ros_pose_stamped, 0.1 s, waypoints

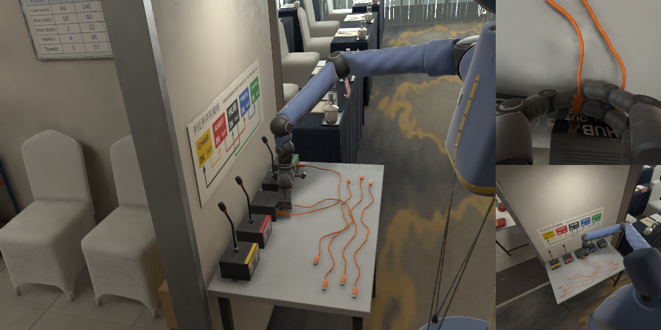R 778 -176 29, 2 4 -100, 2 100 4, 13, tips 0 -19 159, 15 17 160, -15 17 160. Base. Camera 531 1491 1085, 21 -87 -45, -98 -18 -10
pose: {position: {x: 0.7778, y: -0.1764, z: 0.0291}, orientation: {x: 0.010, y: 1.000, z: 0.019, w: 0.011}}
gripper: {position: 0.0133}
thumb: {thumb_x: 0.0000, thumb_y: -0.0186, thumb_z: 0.1588}
index: {index_x: 0.0152, index_y: 0.0173, index_z: 0.1600}
middle: {middle_x: -0.0152, middle_y: 0.0171, middle_z: 0.1601}
base: {forward: 0.0000, left: 0.0000, turn_left: 0.000}

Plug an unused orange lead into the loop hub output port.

pose: {position: {x: 0.7786, y: -0.1773, z: 0.0282}, orientation: {x: 0.011, y: 1.000, z: 0.019, w: 0.011}}
gripper: {position: 0.0154}
thumb: {thumb_x: 0.0000, thumb_y: -0.0191, thumb_z: 0.1589}
index: {index_x: 0.0152, index_y: 0.0174, index_z: 0.1601}
middle: {middle_x: -0.0152, middle_y: 0.0178, middle_z: 0.1602}
base: {forward: 0.0001, left: 0.0006, turn_left: 0.000}
